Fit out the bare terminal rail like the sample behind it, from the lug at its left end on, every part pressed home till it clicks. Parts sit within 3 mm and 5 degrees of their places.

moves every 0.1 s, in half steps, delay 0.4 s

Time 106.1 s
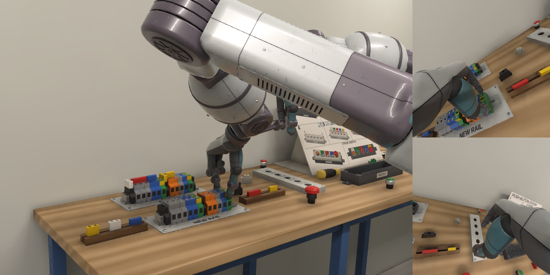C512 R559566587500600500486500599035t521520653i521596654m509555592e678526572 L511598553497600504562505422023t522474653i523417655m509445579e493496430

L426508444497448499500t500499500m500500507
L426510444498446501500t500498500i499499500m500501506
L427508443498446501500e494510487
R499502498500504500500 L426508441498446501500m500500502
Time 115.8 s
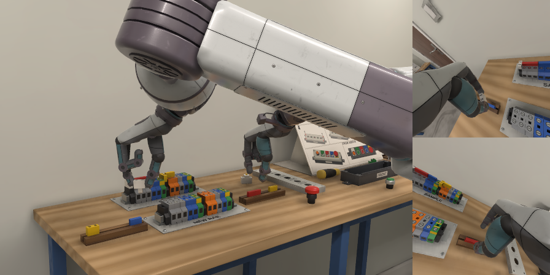C512 R537597570496600507456492590027t521525653i522591655m509554591e663528570 L461586515496600500597504477012t523467653i525424655m509444579e488502397

L529504524502550499500
L526514521502546499500
L521526517501538497500
L512538511501524497500
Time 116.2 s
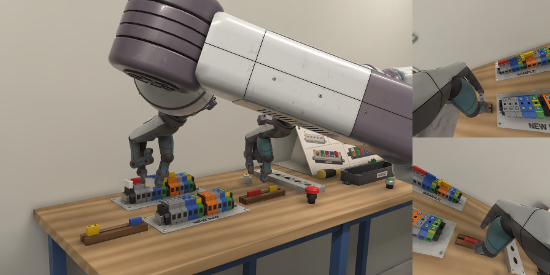C512 R537597570497600507456492590027t521525653i522591655m509554593e663528570 L468586520496600501581504442012t522467653i525424655m509444579e487505391

L503542505
L500528500
hold
hold
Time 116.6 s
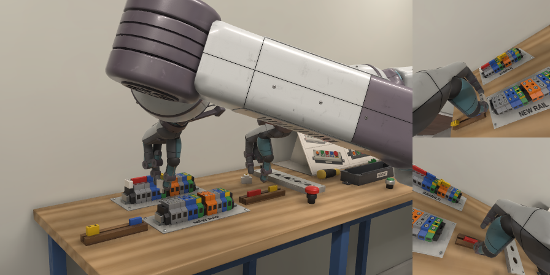C512 R537597570497600507456492590027t521525653i522591655m509554593e663528570 L472591524497600502562503422012t522467653i525424655m509444579e486508390

hold
R498514501t500501500i500496499 L500504500502496499500
R497530499t501505500i501493500 L500508500500492500500
R497538499i501494500 L500512500500492500500
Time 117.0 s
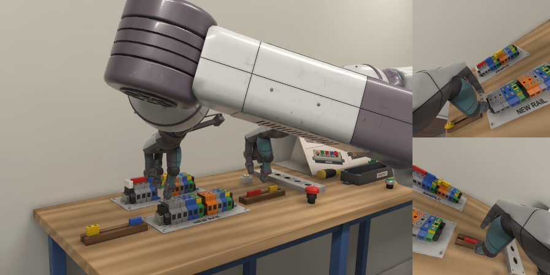C512 R537597570497600507456492590027t521525653i522591655m509554593e663528570 L472594524497600502562503422012t522467653i525424655m509444579e486509390

R497538499t500504500i500495500 L500512500
R496536498t500503500i501494500e492512498 L502514499
R496530498t500503500 L502514499
R497520499t500504500i501495500 L500510500
